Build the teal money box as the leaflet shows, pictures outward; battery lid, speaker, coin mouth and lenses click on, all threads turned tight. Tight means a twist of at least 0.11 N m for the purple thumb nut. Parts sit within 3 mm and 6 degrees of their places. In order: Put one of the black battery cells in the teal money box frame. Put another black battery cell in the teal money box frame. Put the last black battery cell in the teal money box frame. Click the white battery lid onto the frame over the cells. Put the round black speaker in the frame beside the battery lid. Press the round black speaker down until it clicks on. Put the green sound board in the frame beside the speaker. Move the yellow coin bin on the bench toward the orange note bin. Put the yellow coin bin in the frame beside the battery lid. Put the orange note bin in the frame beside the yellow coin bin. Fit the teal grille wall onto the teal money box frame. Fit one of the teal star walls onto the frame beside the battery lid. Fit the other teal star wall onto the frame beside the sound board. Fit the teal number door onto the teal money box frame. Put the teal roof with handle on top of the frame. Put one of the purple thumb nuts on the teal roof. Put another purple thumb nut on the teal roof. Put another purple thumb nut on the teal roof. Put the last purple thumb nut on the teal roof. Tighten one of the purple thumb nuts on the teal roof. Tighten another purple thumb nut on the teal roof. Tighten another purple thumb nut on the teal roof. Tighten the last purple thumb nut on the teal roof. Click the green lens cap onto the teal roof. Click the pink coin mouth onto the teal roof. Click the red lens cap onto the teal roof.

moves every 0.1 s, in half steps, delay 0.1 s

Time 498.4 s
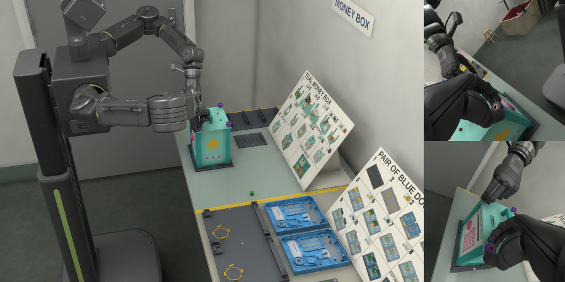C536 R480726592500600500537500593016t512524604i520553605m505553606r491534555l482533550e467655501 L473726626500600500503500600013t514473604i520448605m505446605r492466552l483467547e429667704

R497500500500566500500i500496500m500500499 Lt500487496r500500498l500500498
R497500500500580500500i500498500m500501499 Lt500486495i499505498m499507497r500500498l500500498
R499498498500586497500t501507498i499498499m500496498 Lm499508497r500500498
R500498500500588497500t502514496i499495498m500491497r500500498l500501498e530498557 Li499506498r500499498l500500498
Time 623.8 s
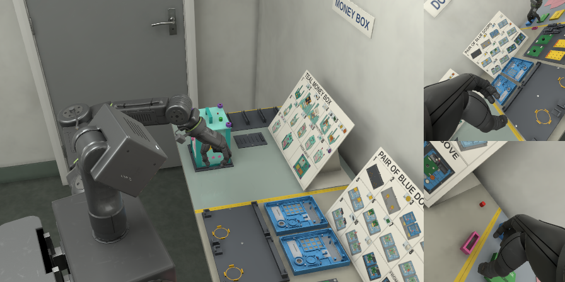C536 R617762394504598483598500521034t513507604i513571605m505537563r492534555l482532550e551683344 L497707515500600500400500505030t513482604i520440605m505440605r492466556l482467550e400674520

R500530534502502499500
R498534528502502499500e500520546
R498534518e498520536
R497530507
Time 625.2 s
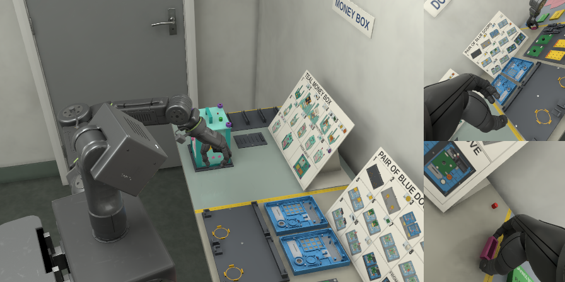C536 R618771399504599483598500520025t513513604i513565606m505537563r492534555l482532550e551688352 L497707515500600500400500505030t513482604i520440605m505440605r492466556l482467550e400674520

Rt500502500i500497500
Rt500508499i500492499m500500498r500500499l501501499
Rt501514498i501487498m501500497r500500497l501500498
Rt501515497i501486497
Rt501517497i502484497m500500497l501500498
Rm500500497r500500498l501500498
Ri502484497r500500498
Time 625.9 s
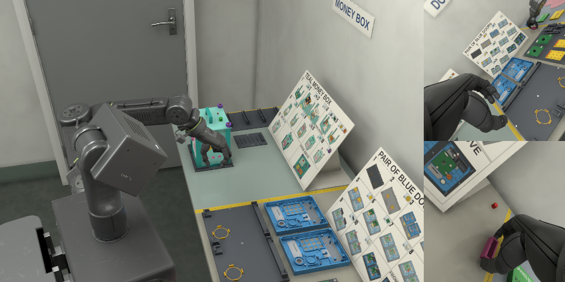C536 R618771399504599483598500520023t513515604i513564605m505537559r492534553l483533547e551688352 L497707515500600500400500505030t513482604i520440605m505440605r492466556l482467550e400674520

Rm500500497r500500498l500500498
hold
Rm500500497r500500498l500500498
hold
R498488497
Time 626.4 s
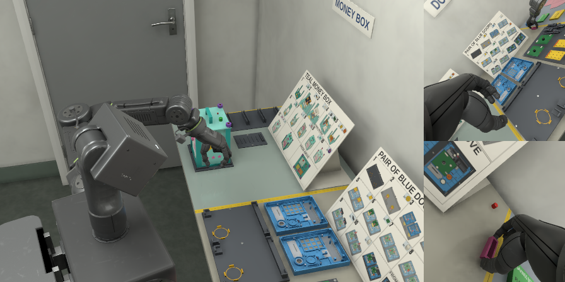C536 R618771399504599483598500520023t513515604i513564605m505537555r492533550l482533545e551688352 L497707515500600500400500505030t513482604i520440605m505440605r492466556l482467550e400674520

R498466497m500501498r500501498l500501499
R498436497
R499406498
R499386498e505438472
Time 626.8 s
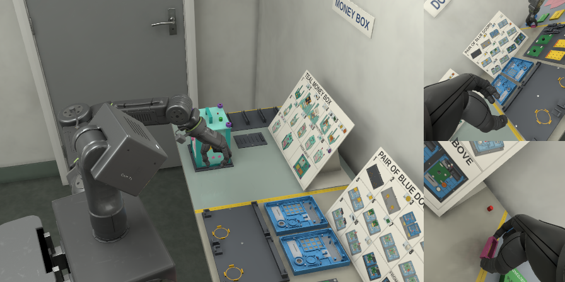C536 R618762399504599484598499520023t513515604i513564605m505538553r492534548l482534544e551683349 L497707515500600500400500505030t513482604i520440605m505440605r492466556l482467550e400674520

R499374498e502428472
R498380497
R498400497r499501499l500501499
R496430498
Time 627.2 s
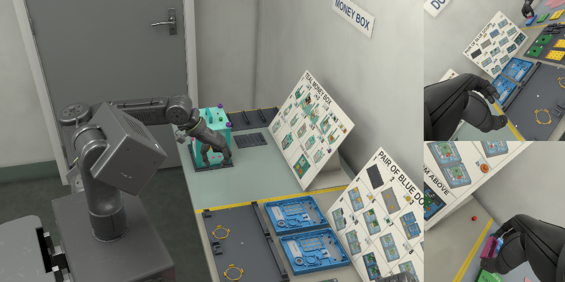C536 R617743399504599484598499520023t513515604i513564605m505538553r492534548l482534543e551672344 L497707515500600500400500505030t513482604i520440605m505440605r492466556l482467550e400674520

R499462498
R499484498
hold
hold
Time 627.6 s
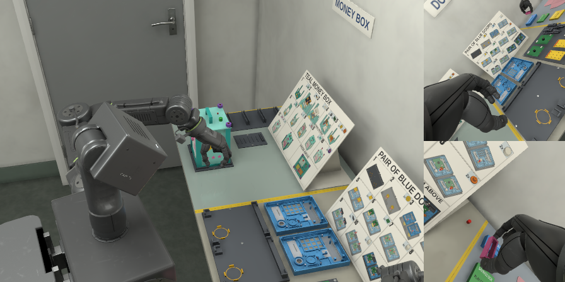C536 R618738399504599483598500520023t513515604i513564605m505538553r491535547l482535543e551670343 L497707515500600500400500505030t513482604i520440605m505440605r492466556l482467550e400674520

hold
B501504500
B502511500
B503520500
B504527501
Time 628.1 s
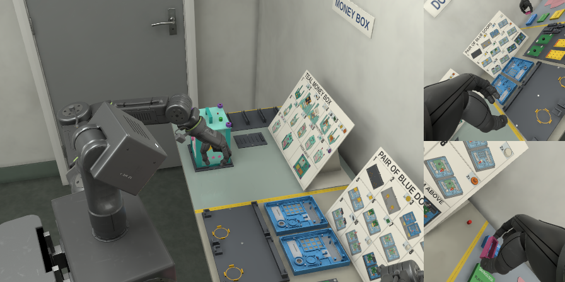C536 R617738401503599484598500520023t513515604i513564605m505538553r491535547l482535543e550670347 L497706517500600500400500505030t513482604i520440605m505440605r492466556l482467550e399674524

B506535501
B507541501
B508547500
B509552501
